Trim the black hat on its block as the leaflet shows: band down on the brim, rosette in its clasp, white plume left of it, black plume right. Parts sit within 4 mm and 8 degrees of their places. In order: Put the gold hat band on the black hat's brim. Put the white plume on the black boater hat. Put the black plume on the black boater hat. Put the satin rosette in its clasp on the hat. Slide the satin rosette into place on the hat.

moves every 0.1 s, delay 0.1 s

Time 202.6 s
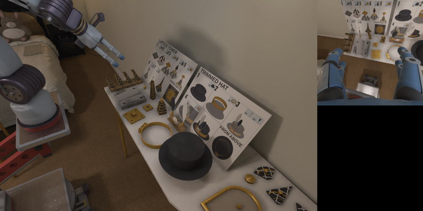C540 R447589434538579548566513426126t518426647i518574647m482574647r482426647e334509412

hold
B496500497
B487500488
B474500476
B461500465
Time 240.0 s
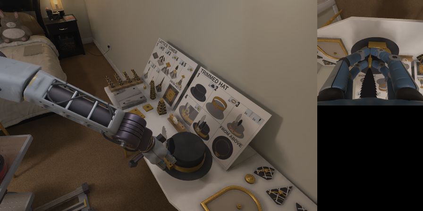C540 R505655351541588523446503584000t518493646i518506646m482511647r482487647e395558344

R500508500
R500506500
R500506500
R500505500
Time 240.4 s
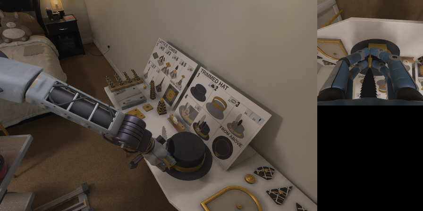C540 R505658351542588522447504584000t518493646i518506646m482511647r482487647e396559344

R500504500
hold
hold
hold
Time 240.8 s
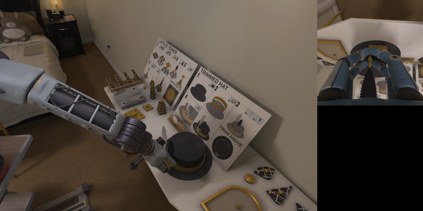C540 R505659351542588522447504584000t518493646i518506646m482511647r482487647e396559344

hold
R500504500
R500507500
R500510500
R500508500
R500507500
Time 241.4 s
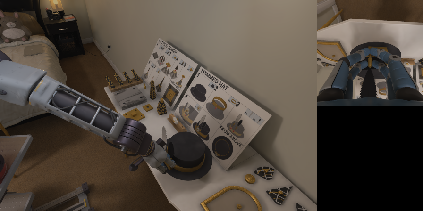C540 R505661352542588522446504584000t518493646i518506646m482511647r482487647e397560344

R500505500
hold
hold
hold
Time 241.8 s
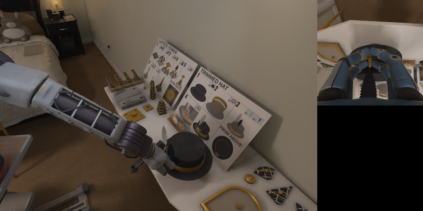C540 R505664351542588522446504584000t518493646i518506646m482511647r482487647e398561344

Rt500501500i500499499m500496498r500505498
Rt500496500i500504500m500501499r500501499
Rt500490501i500510501m500506500r500496500
Rt500489501i500512501m500507500r500494500
Rm500507500
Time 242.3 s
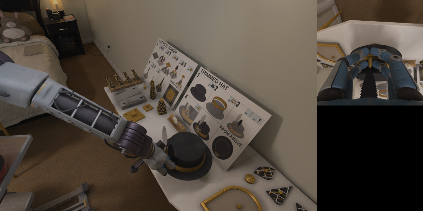C540 R505664351542588522447504584005t518489646i518510646m482513646r482486646e398561344

Rm500504500
hold
hold
hold
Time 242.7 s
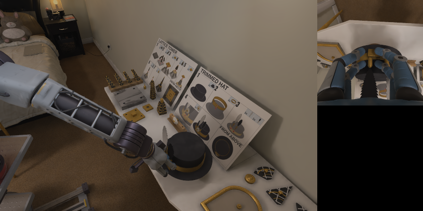C540 R505664352542588522447504584022t518481647i518519647m482519646r482481646e398561344

hold
R493497497t500497500i500503500m500503500r500497500
R486493493t500493500i500507500m500507500r500494500
R479490493t500490500i500510500m500509500r500491500
R476491499500500501500t500489500i500511500m500511500r500489500
R475496514t500489500i500511500m500511500r500488500
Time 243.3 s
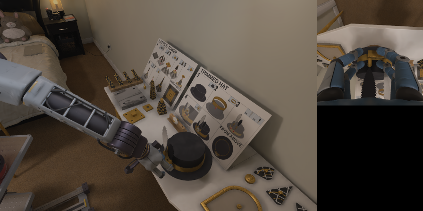C540 R501661350542588522447504584034t518475647i518525647m482525646r482476646e394557343

R478502530500501502500
R481507543499501503500m500505500
R484508549499501503500
R487508552499501503500
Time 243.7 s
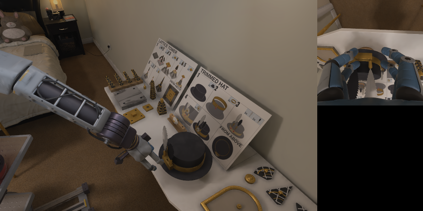C540 R491661360541589522447503585055t518464647i518535647m482535646r482465646e388552348

R491509552499501503500
R497509553499501503500
R503509553500501503500
R508509553500501503500
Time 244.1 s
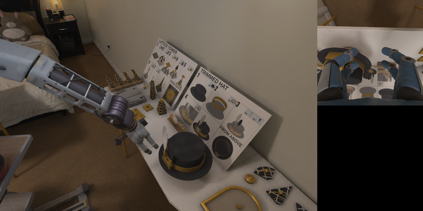C540 R487665381537591519449503586056t518464647i518535647m482536647r482464646e388553359

R513510552499501502500
R518509551499501502500
R522508548500501502500
R525509544500501503500
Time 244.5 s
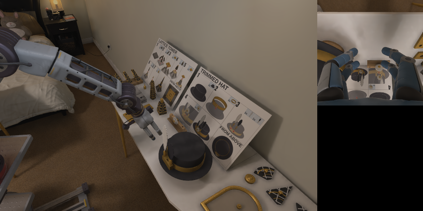C540 R492669402534592518450502586056t518464647i518535647m482536647r482464646e394560370

R526510539
R525511531500501501500
R522512521
R519512514500500500500
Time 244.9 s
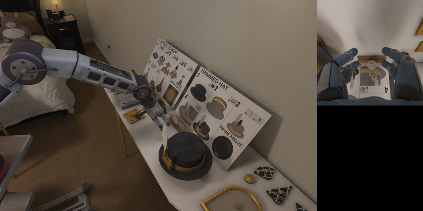C540 R502673418531593517451501587056t518464647i518535647m482536647r482464646e402572379

R515510508
R508506504
hold
hold
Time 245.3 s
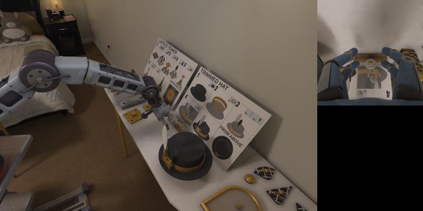C540 R508677422531594516451501587056t518464647i518535647m482536647r482464646e407580382

hold
hold
R505503503
R510508506
R514512509
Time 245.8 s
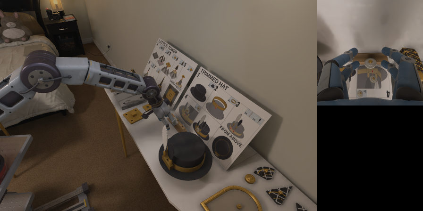C540 R509677423531593517451501587056t518464647i518535647m482536647r482464646e407581382

R514511509500500499500
R512509507
R509507505
R506504503
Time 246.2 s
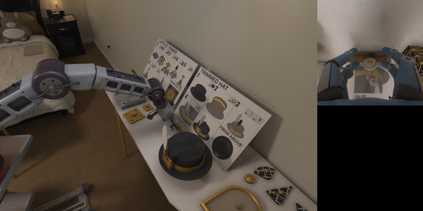C540 R514682426532593516451501587056t518464647i518535647m482536647r482464646e411589384

R503503502
hold
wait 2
Rt500504500i500496500m500497500r500503500
Rt500508500i500495500m500493500r500507500
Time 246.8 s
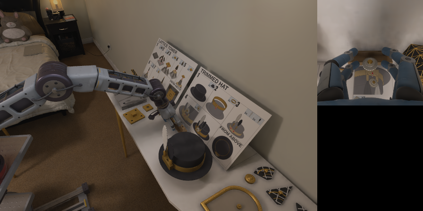C540 R515682426532593517451501587056t518464647i518535647m482536646r482464646e412592384

Rt500506500i500495500m500490500r500510500
Rt500506500i500495500m500495500r500505500
Rt500505500i500494500m500495500r500505500
Rt500502499i500497499r500502499
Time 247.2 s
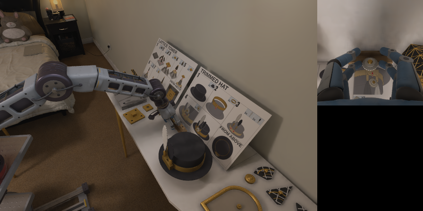C540 R515682426532593517451501587043t518471647i518530647m482529647r482472646e412592384

Rt500505498i500492498m500491498r500509498
Rt500505498i500492498m500491498r500509498
Rt500505499m500491498r500509498
hold
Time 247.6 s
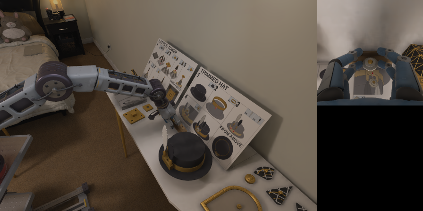C540 R515682426532593517451501587029t518477645i518523645m482527646r482473646e412592384

Rt500496502i500505502m500498501r500501501
hold
Rt500496501m500498500r500502500
R501499500i500502500m500497500r500504500
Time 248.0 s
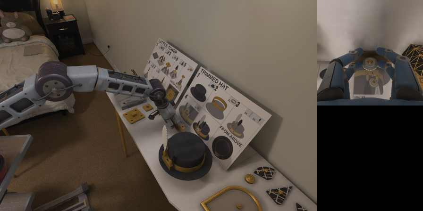C540 R515682426532593517451501587032t518476647i518523646m482527647r482472647e412592384

R501492500
R500483500m500497499
R496472498m500496499r500505499
R491467495
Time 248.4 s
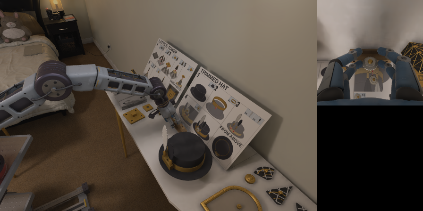C540 R515679426532593517451501587035t518474647i518525647m482527647r482473648e412591384

R480467486m500496499
R470473476501500499500m500495498r500506498
R464482465501500498500
R463490457501500498500
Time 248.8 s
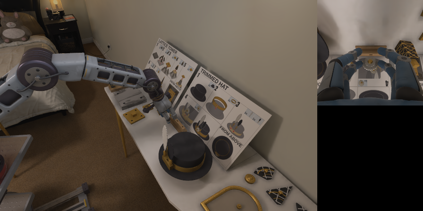C540 R508667421533593517451501587035t518474647i518525647m482527647r482473647e404576380

R465494453501500498500m500494499
R468493450502501497500r500506498
R474494448502501497500m500493499
R479494446501500497500
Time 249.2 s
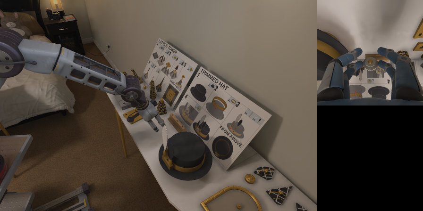C540 R494663403537591519451501587035t518474647i518525647m482527647r482474647e393558369

R485494444501500497500r500506499
R490493443501500497500m500492499
R496493442502500497500m500492498r500507499
R502494442502500497500
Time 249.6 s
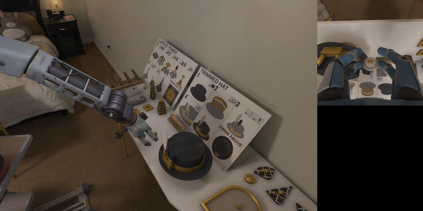C540 R488661380541589521452502588035t518474647i518525647m482527647r482473647e386550358

R507494443m500492498
R511496449501500498500r500508498
R516499465501500498500m500492498r500509498
R520502483
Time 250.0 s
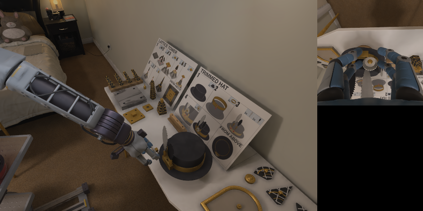C540 R490658358544586523452501588035t518474647i518525647m482526647r482473647e385550347

R520503498
R515503504r500510498
R509502505
R505502503m500491498
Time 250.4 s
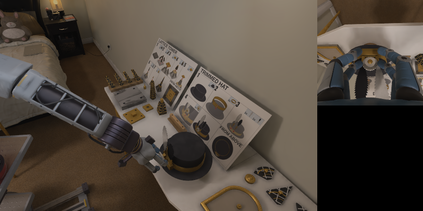C540 R498659354545586524452501588035t518474647i518525647m482526647r482473647e390554345

R503500501r500510497
hold
R500500500r500511497
hold
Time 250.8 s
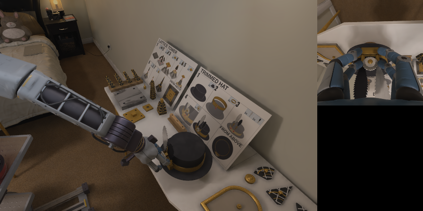C540 R499659355545586524452501588035t518474647i518525647m482526647r482474647e391555345

Rm500490497
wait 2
R501505500501499499500m500489497
R501510499502498498500r500511497
R501510499
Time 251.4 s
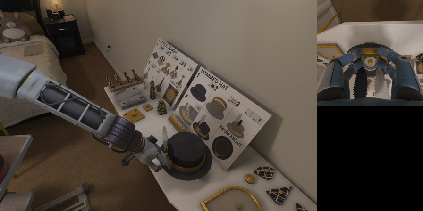C540 R499660355546586524451501587035t518474647i518525647m482526647r482474647e392555345

R500505499
R500502500r500512497
R500502500m500488497
R499501500
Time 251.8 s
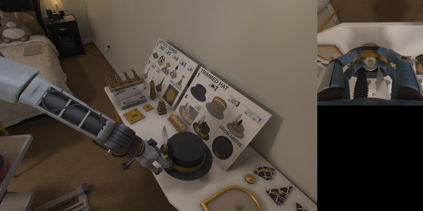C540 R499663355546585526450500587035t518474647i518525647m482526647r482474647e393556344

R498501499
hold
hold
R501500501498499503500m500487497
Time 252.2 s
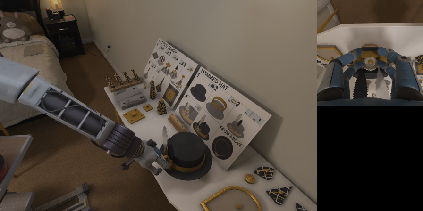C540 R499663355546585526450500587035t518474647i518525647m482526647r482474647e393556344

R502500502497500506500r500513497
R502500501497500505500
hold
hold
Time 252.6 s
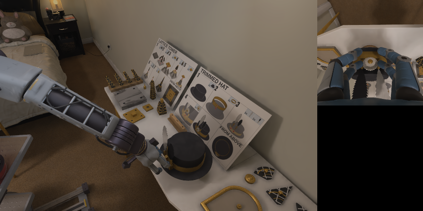C540 R499663355542588524450500587035t518474647i518525647m482526647r482474647e394557345

R500500500
Rm500486497
hold
Rm500486496
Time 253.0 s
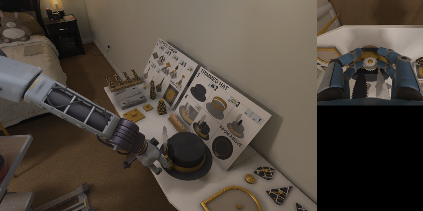C540 R499663355541588523450501587035t518474647i518525647m482526647r482474647e394557345

Rr500514496
hold
R501500501500500501500
R502501501499500502500
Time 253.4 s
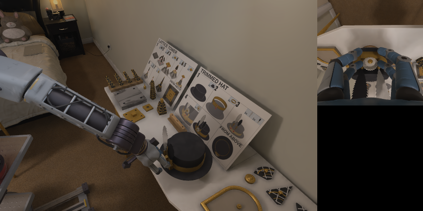C540 R499663355541588523450501587035t518474647i518525647m482526647r482474647e394557345

R502502501499500502500m500486496
R501501500499500502500r500515496
hold
R500500500
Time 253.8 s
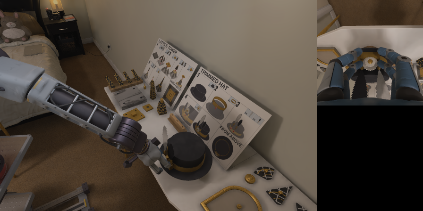C540 R500664355539589522450500587035t518474647i518525647m482526647r482474647e395558346

Rm500486495
hold
Rt500499500i500502500m500487496r500514496
Rt500495500i500505500m500491496r500510496
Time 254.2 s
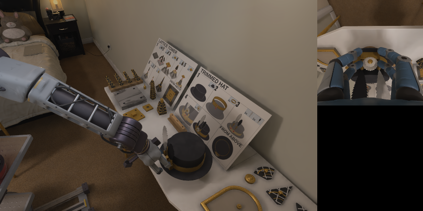C540 R500664355539590522450500587035t518474647i518525647m482526646r482474647e395558346

Rt500492500i500508500m500496497r500505497
Rt500491500i500509500m500499498r500501498
Rm500501499r500500498
Rm500502500r500498499
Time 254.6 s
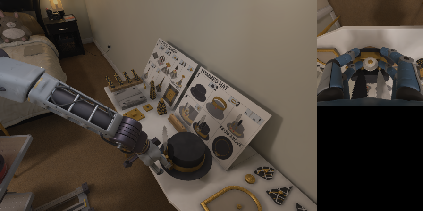C540 R500664355539590522450500587050t518467647i518532647m482527645r482473645e395558346

Rm500503500r500497500
Rm500504501r500496501
Rm500506501r500493501
Rm500506501r500494501
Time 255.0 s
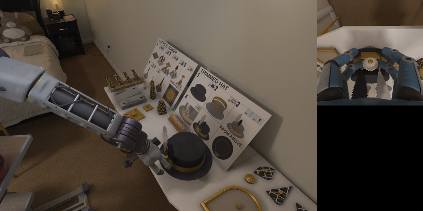C540 R500664355539590522450500587056t518464647i518536647m482530645r482470645e395558346

Rm500504501
Rr500498501
hold
hold
R498493498
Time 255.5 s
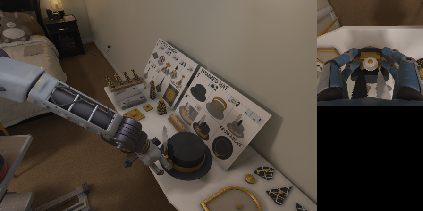C540 R500664355539590522450500587056t518464647i518536647m482536647r482464647e395558346

R497486495
R500481488
R505483482
R508489481
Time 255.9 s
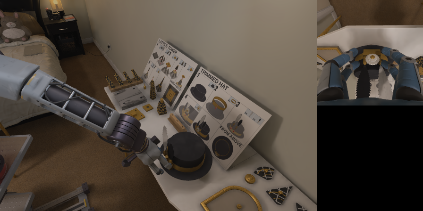C540 R499658352539590522450500587056t518464647i518536647m482536647r482464647e393557345

R508497484
R507503491
R505505498
R504506502
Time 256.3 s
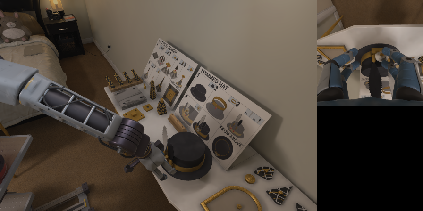C540 R502657346539590522450500587056t518464647i518536647m482536647r482464647e394558342

R503507502
R502507501
R502508501
hold
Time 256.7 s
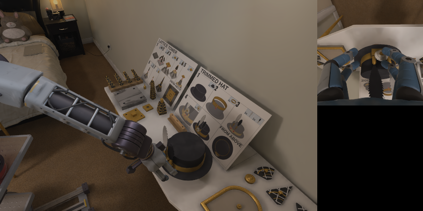C540 R504660347539590522450500587056t518464647i518536647m482536647r482464647e396560342

hold
hold
R494495497t500498500i500502500m500502500r500498500
R487487493t500495500i500505500m500506500r500495500
